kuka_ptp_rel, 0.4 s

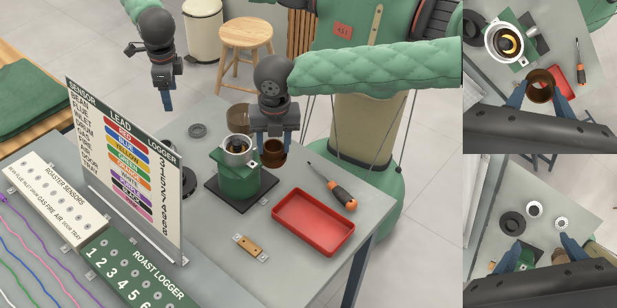R joints 107 61 -93 116 103 -97 -66, 669 -305 222, 0 0 -100, -84 -54 0, 78. L joints 122 29 -113 110 -66 76 -73, 684 20 210, 0 0 -100, -57 82 0, 49. Torso joints 513. Camera 1343 394 989, -55 -42 -72, -56 83 -5

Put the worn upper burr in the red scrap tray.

R: PTP_REL {A1 -0.02, A2 0.04, A3 0.00, A4 -0.08, A5 0.01, A6 0.01, A7 -0.11}
L: PTP_REL {A1 -1.97, A2 5.56, A3 -4.35, A4 3.45, A5 -4.95, A6 -3.10, A7 1.10}
L: GRIP(39.3)
